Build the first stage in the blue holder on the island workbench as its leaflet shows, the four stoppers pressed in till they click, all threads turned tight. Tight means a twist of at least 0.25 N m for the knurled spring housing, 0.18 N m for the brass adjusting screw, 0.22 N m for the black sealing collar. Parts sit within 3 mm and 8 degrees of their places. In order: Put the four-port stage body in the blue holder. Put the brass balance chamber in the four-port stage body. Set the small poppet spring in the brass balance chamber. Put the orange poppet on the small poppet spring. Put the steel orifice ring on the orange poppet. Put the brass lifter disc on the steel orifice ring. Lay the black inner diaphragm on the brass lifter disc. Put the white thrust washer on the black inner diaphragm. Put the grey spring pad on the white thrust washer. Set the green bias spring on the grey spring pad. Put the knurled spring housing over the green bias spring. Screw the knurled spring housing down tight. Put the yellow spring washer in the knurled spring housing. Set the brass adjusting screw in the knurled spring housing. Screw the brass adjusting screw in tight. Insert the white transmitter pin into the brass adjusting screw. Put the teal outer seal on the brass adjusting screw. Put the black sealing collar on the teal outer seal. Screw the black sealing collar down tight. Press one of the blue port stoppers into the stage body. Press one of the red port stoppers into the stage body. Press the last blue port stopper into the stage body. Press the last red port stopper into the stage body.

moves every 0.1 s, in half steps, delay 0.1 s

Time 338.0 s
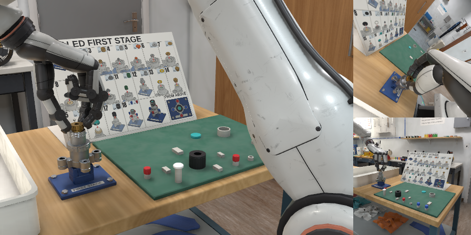C519 R445571439511599494583494556020t521545677i534586678m508587678r486559583l469558575e500489362

R503500502498518499500t500499500i500501500m500500499r500500502l500500501
R503498499498476499500t501498500i500502500m500501500
R502498497498442499500t501498500i500503500m500502500r500500501
R502498497500424500500t501498500i500503500m500503500
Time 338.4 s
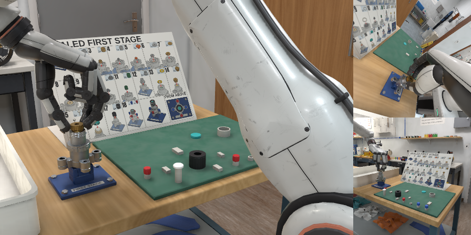C519 R446571439512599492585494553023t521543677i534587678m508588677r486560584l469558576e497493365

R502496497502418501500t500497500i500504500m500504500
R503496495502416501500t500496500i500505500m500504500r500499503l501498503
R503496495501414503500r499500504l501498504
R503496495502416504500m500502500r499501505l501498504
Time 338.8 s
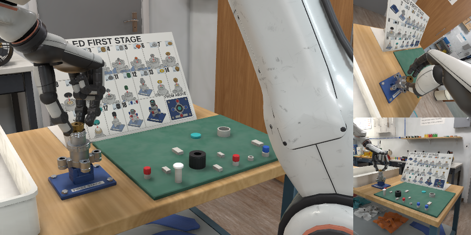C519 R446571439515599499538495592032t522540677i534592678m508593677r486559586l469556578e510482354

R503496495502416504500r500500503l501499504
R504496493502418504500r500500503
R506496494502422504500l501500503
R507496497501430503500r500499502
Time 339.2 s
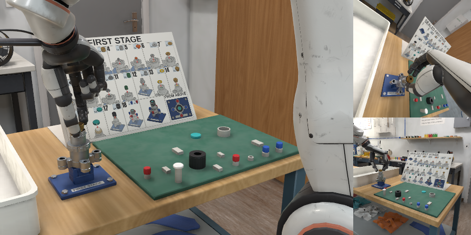C519 R446571439513599508477495597034t522539677i534594678m508594677r486559591l470555582e528476345

R506496499501440503500
R504496501499452504500r500499501
R504496501499460504500r500499501
R504496501501468503500r500499502l500500501
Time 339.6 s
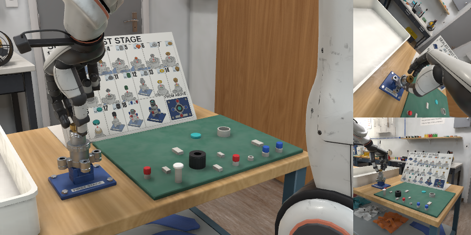C519 R446571438508599512439496579034t522539677i534594678m508594677r486558592l470555584e536474340

R504496501501472503500
R504496501501472503500
R504498501499472502500
R504498501499474502500
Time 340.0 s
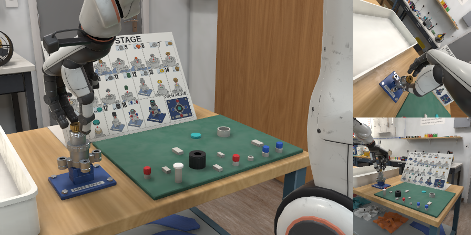C519 R446571438505599514422495563034t522539677i534594678m508594677r486557594l470555585e537474339

R504498501499474502500
R504498501499470502500
R503498502499468502500
R503500502499466502500
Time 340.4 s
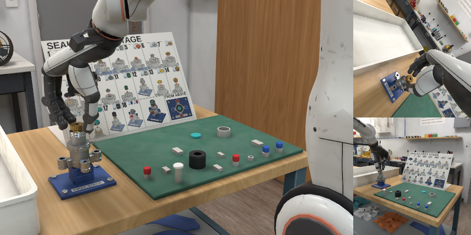C519 R446571439501599514411495545034t522539677i534594678m508594677r486557594l470555585e537474341

R503500499500462500500
R503498499500456500500
R504498501497450501500
R503500502497442501500
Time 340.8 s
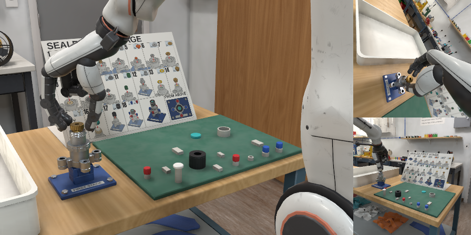C519 R446571439497599515401495515034t522539677i534594678m508594677r486557594l470555585e535475345

R503500502497436501500
R506500502497430501500
R505500503497426498500t500501500
R503502502497422498500t500505500i500496500m501496500
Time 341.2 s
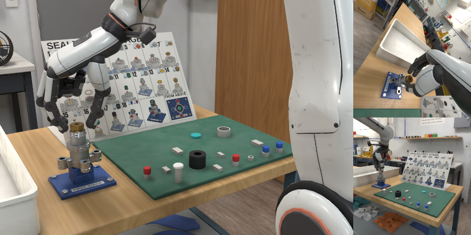C519 R446571439490599512406494466034t522539677i534594678m508594677r486557594l470555585e529478358

R503502502497420498500
R505500503495436497500t500505500i500496500m500496500
R503500502496462495500t500504500i500496500m500496500
R503500499498482496500t500508498i499496499m500497499r500500498l500501498
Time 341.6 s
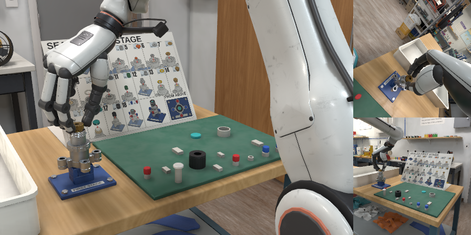C519 R446571439486599505436495424024t522544677i534589678m509590677r486557594l470555585e521486374

Rt501517494i498492497m500493497r500500496l501500496
R501500498t502521493i498491497m499492496r500500496l501501496
Rt502518495i499492498m499493498r500500496l501501496
Rt502519494i499491497m499492497r500500496l501501496
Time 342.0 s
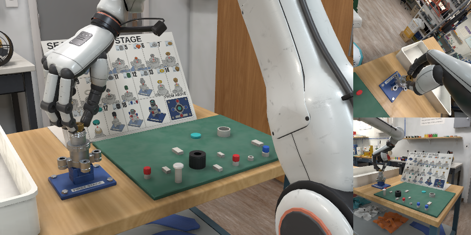C519 R447571439487599504439495421019t522547676i533587677m509587676r486557590l470556580e519488377

Rr500500496
R501500498500506500500t501517495i498492498m500493498r500501496l500501497
R501498496500516500500t501516495i499493498m500494498r500501496l500501497
R501498496500540500500t501515495m500495498r500501496l500501497
